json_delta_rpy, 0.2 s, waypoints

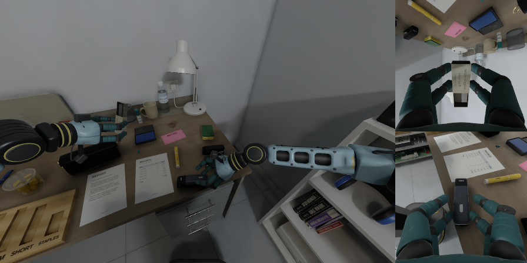R 405 -16 64, -1 76 -65, 100 1 0, 41, tips 18 -29 131, 19 29 131, -19 22 133, -19 -21 132. L 489 272 244, 79 -37 -49, 43 90 1, 29, tips 19 22 131, 19 -23 131, -19 -22 131, -19 22 131. Base. Head 0 42. Camera 136 1 540, 74 0 -67, 0 -100 0

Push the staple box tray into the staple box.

{"right": {"position": {"x": -0.1, "y": -1.1, "z": -6.2}, "rotation": {"roll": -0.1, "pitch": 0.0, "yaw": -0.1}, "thumb": {"thumb_x": 0.0, "thumb_y": 0.2, "thumb_z": 0.0}, "index": {"index_x": 0.0, "index_y": -0.2, "index_z": -0.8}, "middle": {"middle_x": 0.0, "middle_y": -6.0, "middle_z": -1.5}, "ring": {"ring_x": 0.0, "ring_y": 5.4, "ring_z": -1.6}}, "left": {"position": {"x": -0.1, "y": 0.0, "z": 0.1}, "grip": 0.13, "thumb": {"thumb_x": 0.0, "thumb_y": -6.1, "thumb_z": -1.8}, "index": {"index_x": -1.0, "index_y": 9.0, "index_z": -1.9}, "middle": {"middle_x": -1.0, "middle_y": 8.2, "middle_z": -2.1}, "ring": {"ring_x": -1.0, "ring_y": -8.8, "ring_z": -1.9}}, "head": {"pan": 0.1, "tilt": 0.0}}
